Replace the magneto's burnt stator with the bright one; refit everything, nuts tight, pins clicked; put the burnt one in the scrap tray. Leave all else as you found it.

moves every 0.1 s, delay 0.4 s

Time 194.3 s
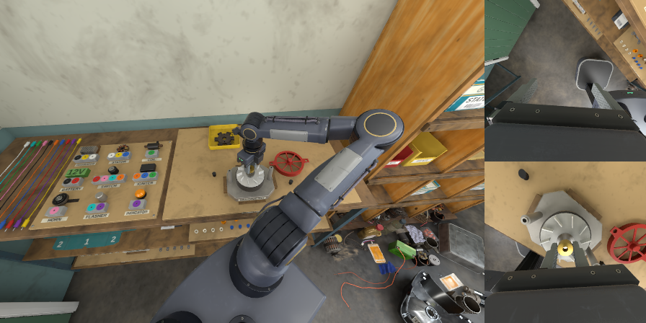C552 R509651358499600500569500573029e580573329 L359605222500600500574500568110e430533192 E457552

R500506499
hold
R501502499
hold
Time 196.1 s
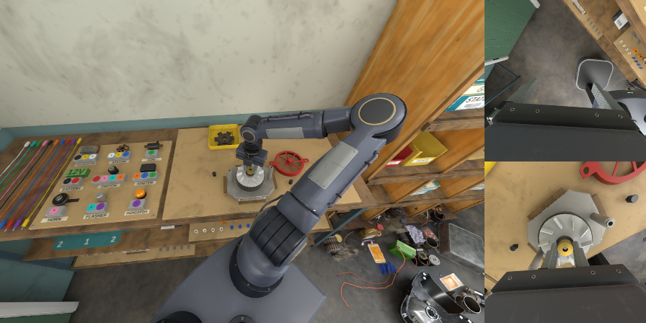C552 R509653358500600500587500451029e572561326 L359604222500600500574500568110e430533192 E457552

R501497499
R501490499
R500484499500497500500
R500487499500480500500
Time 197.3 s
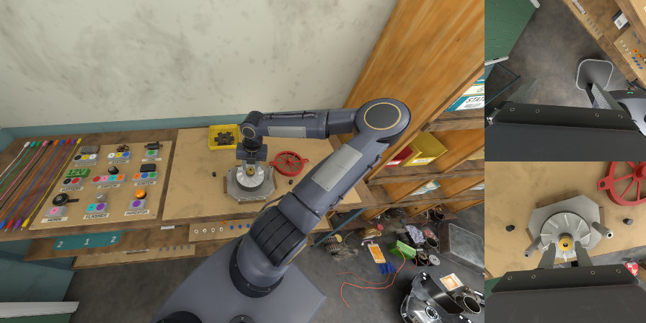C552 R509650358500600500600500499034e576565326 L359605222500600500574500568110e430533192 E457552

R500506500
R500507499
R500506499
hold
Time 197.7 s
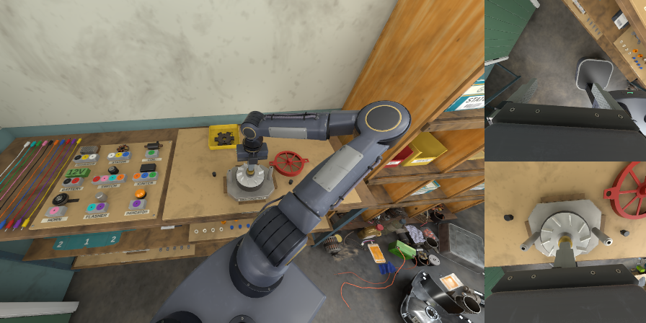C552 R509649358500600501600500510000e577566326 L359605222500600500574500568110e430533192 E457552

hold
hold
R492506498505500494500
R486506499508500488500
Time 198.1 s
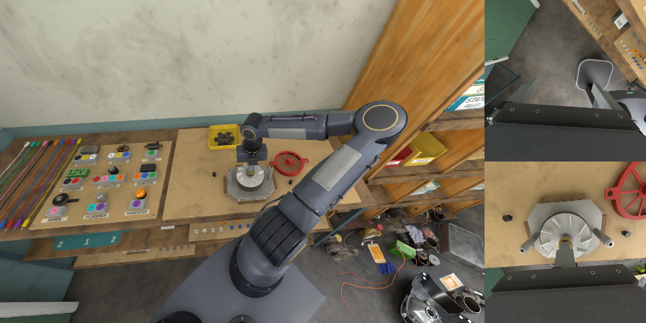C552 R509651358500600501600500510000e576566328 L359605222500600500574500568110e430533192 E457552

R488506505499500491500
R496507511488501497500
R509506512484501505500
R517506507487501512500e529523492
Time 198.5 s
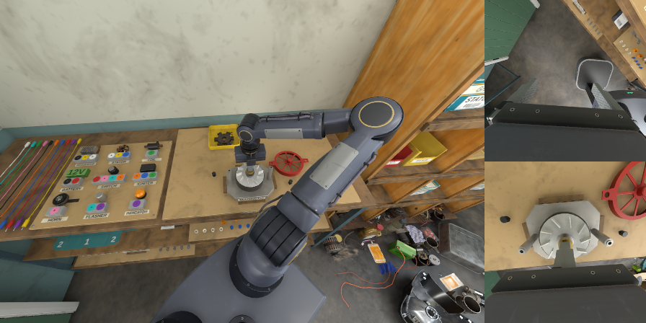C552 R507651359509599507599490509000e569563331 L359604222500600500574500568110e429533193 E457552

R521506496496501517500e540516472
R517506487504501517500
R508506480512501512500
R498506479516501505500
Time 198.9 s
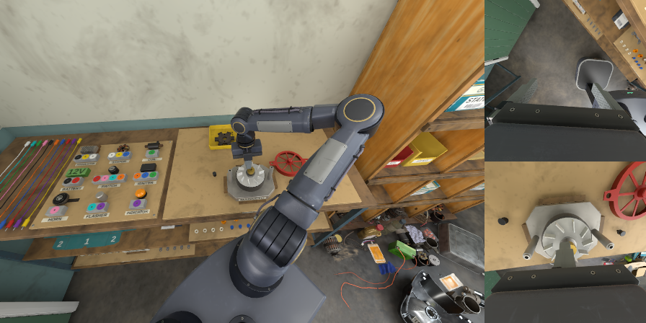C552 R508651361507599490599494510000e570567335 L359605222500600500574500568110e431533192 E457552

R487506483516500496500
R480506491512501488500
R478506503505501484500e454481538
R482506513496501484500
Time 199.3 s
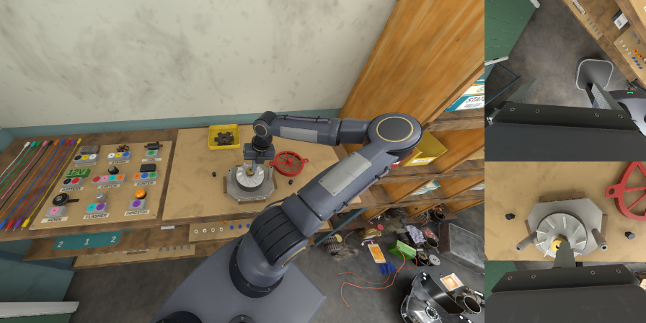C552 R512651356487599503599512510000e583568318 L359604222500600500574500568110e429533192 E457552

R494506519487500489500
R505506520483500495500
R516506515483501504500
R522506506487501511500
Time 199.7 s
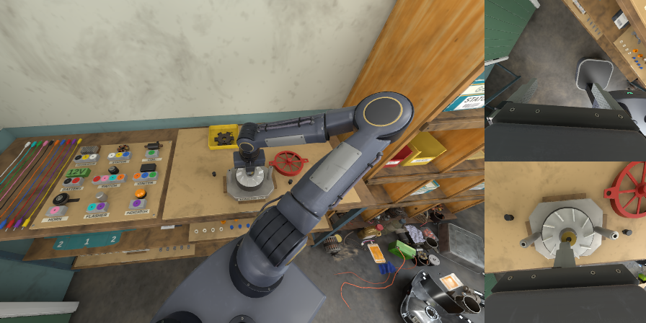C552 R506651356505599513599494509000e572559325 L359605222500600500574500568110e430533193 E457552

R523506494495501516500
R519505484503501517500
R510506479511501512500
R498506479517501505500
